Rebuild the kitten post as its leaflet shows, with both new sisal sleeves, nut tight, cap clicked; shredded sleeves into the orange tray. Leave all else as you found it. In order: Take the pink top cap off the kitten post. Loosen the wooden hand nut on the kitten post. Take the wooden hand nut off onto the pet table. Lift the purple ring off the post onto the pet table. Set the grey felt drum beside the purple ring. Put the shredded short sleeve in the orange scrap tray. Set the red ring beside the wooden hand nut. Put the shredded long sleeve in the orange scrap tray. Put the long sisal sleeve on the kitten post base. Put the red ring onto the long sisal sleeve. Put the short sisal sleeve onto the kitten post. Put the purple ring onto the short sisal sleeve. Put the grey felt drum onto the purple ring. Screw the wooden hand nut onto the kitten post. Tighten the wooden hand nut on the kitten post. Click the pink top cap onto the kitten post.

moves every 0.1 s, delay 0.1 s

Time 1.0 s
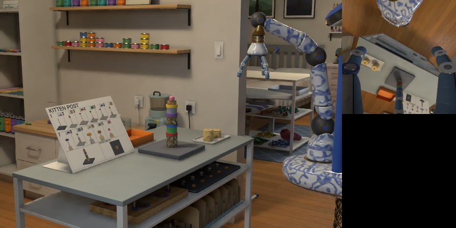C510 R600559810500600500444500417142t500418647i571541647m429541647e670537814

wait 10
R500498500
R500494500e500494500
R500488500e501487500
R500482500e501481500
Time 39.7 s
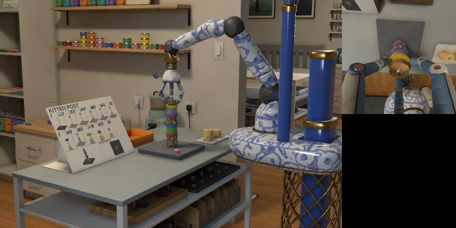C510 R500590816499600500596501529051t500466646i530517647m471517646e568504778

R500500500500534500500
hold
hold
hold
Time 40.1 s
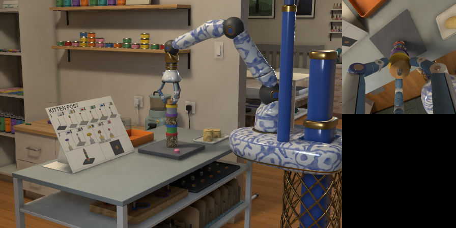C510 R500590816499600500599501488051t500466646i530517647m471517646e568504777

R500500500500499499500t500502500i497499500m502499500
R500499500500498500500t500508500i493496500m507496500
R500500500500497500500t500501500i498499500m502499500
R500500500500493500500t500505499i494496498m506496498
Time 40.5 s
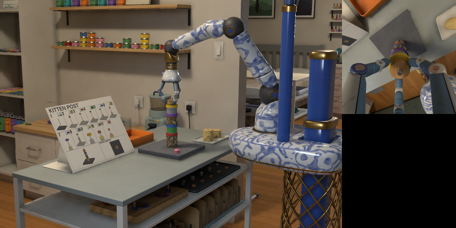C510 R500590816500600500600500491042t500471646i525515647m474514647e568504777

R500500500500474500500t500503500i497498500m500501500
R500499500500454500500i496498500
R500499500500444501500t500501501i501500501
R500499500500442501500t500503499i496497498m505497499
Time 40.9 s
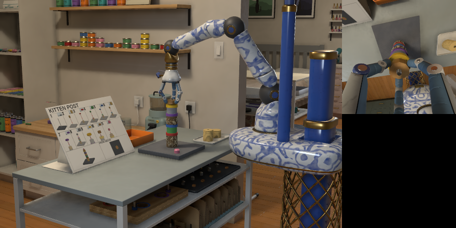C510 R500590816500600500588500547041t500473647i524515647m474515647e569503780

R501499500500442500500t500506497i490494495m511494496
R501500500500442500500t500510496i486492494m515491494
R500500500500442500500i488493495m513493495
R500499500500442500500m512493495
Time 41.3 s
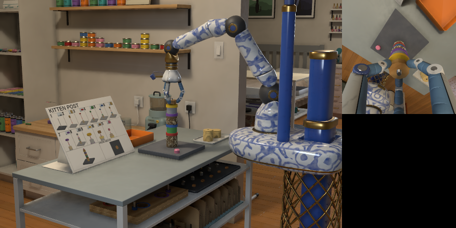C510 R500590816500600500531500595038t500473646i523514646m476514646e571503783

R500499500500442500500i489493495
R500499500499443500500
R500499500499442500500t500510496i490492495
R500499501500442501500
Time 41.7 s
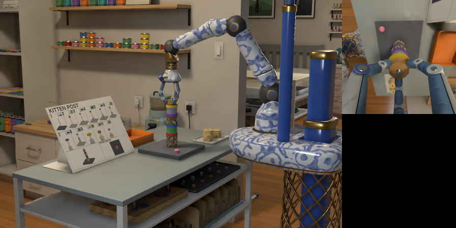C510 R500590816500600500438500579038t500473646i522513646m476513646e572502787

R500499501500442501500
R500499500500442500500
R499499500500443500500
R499499500500442500500
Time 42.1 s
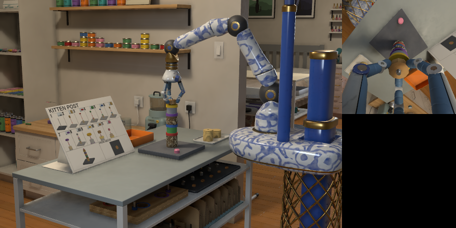C510 R500590816500600500401500515038t500473646i523513646m476513646e573502790

R499499500500442500500
R499499500500442500500
R499499500500442500500
R499499500500442501500i490493496m511494496e502500504
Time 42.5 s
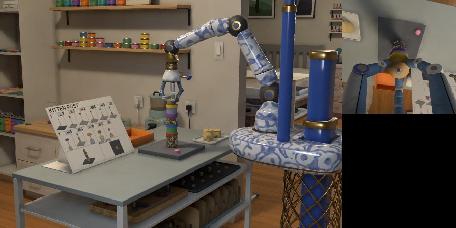C510 R500590816500600500433500426038t500472646i523512646m477513646e575502794

R499498500500442501500
R499498500500443500500
R499499500500443500500
R500499500500442500500
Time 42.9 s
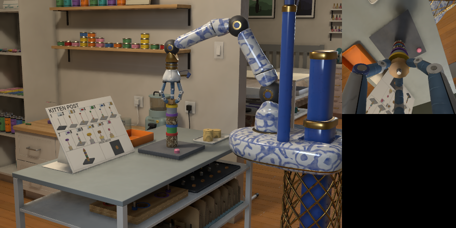C510 R500590816500600500502500400038t500473646i524512646m477513646e575502796

R500499500500442500500i488492495m509493496
R500499499500446500500
R500499499500466500500
hold
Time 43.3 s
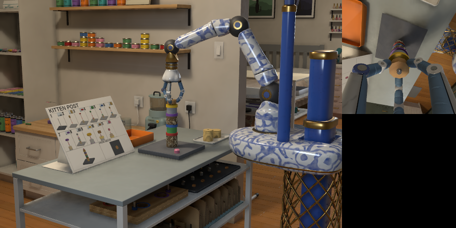C510 R500590816500600500575500434038t500473646i524513646m477513646e576503800

hold
hold
Rt500505498i495495498m505497498
R500499500500502500500t500501500i499500500m500499500
R500499500500503500500t500499500i501501500m499500500
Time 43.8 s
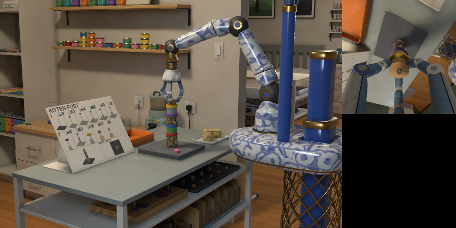C510 R500590816500600500576500435038t500472646i524513646m477513646e576503800

R500499500500507500500t500498500i501501500m498501500
R500499500500526500500t500498500i501501500m498501500
R500500500500546500500t500497500i502501500m498501500
R500500500500556500500t500497500i503502500m497501500
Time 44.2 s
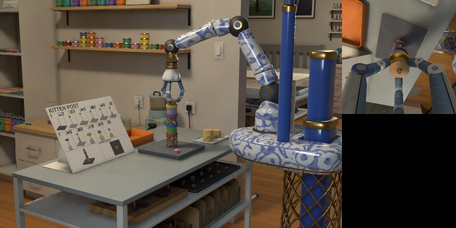C510 R500590816500600500555500416043t500470646i526514647m475514646e576503798

R500500500500558500500t500498500m498501500
R500500500500557500500t500499500m497502500
R500500500500558500500t500499500i501501500
R500500500500558500500
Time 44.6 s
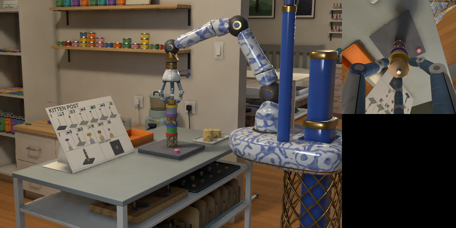C510 R500590816500600500472500404049t500468646i529516647m472515646e575502795

R500500500500558500500t500499500m499501500
R500500500500558500500
R500500500500558500500
R500500500500557500500
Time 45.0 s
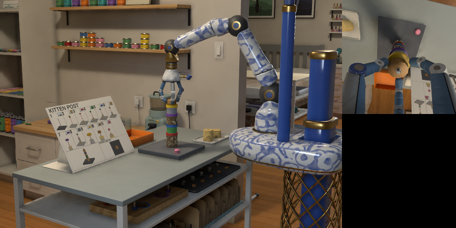C510 R500590816500600500408500460051t500467646i529516647m471517646e574502792

R500499500500557500500
R500499501500558500500
R500500500499558500500
R500500500499558500500
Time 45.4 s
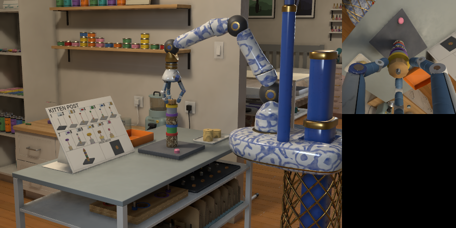C510 R500590816500600500410500544051t500467646i529516647m471517646e573502789

R500500500500558500500
R500500500500557500500
R500500500500557500500e495501489
R500500500500558500500
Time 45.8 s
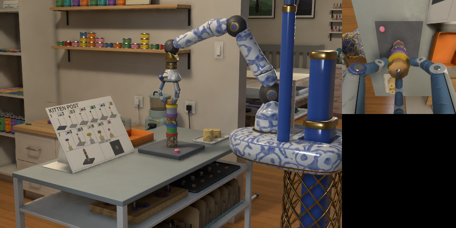C510 R500590816500600500476500597051t500467646i529516647m471517646e571502785

R500500500500558499500
R501500501500558499500
R500500500500558500500
R500500500501558500500
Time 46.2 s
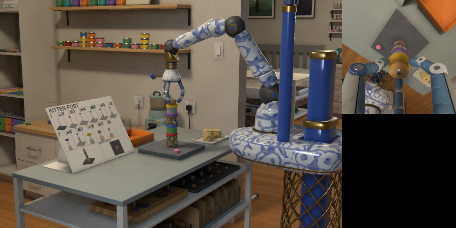C510 R500590816500600499559501581051t500467646i529516647m471517646e570503781

R500500500501557499500
R500500500500557500500
R500500500500554500500
R500500500500534500500
